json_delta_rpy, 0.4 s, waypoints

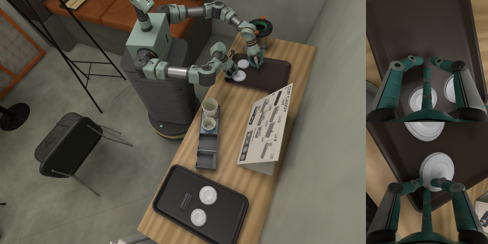R 532 29 25, 42 3 -91, 52 -83 22, 20, tips 0 -18 147, 16 9 146, -15 9 146. L 690 99 48, 40 -33 -85, 7 -92 39, 20, tips 0 18 147, 15 -9 147, -16 -9 146. Base. Camera 554 -890 1130, -23 40 -89, 96 22 -15

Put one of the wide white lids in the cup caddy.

{"right": {"position": {"x": 29.4, "y": 3.4, "z": -2.9}, "thumb": {"thumb_x": 0.0, "thumb_y": -0.1, "thumb_z": -0.7}, "index": {"index_x": 0.3, "index_y": 0.1, "index_z": 0.1}, "middle": {"middle_x": -0.3, "middle_y": 0.1, "middle_z": 0.1}}, "left": {"position": {"x": -0.1, "y": -0.1, "z": 0.1}, "thumb": {"thumb_x": 0.0, "thumb_y": 0.1, "thumb_z": -0.6}, "index": {"index_x": -0.4, "index_y": 0.0, "index_z": -0.3}, "middle": {"middle_x": -0.3, "middle_y": -0.1, "middle_z": 0.1}}, "base": {"forward": 0.0, "left": -0.1, "turn_left": 0.0}}
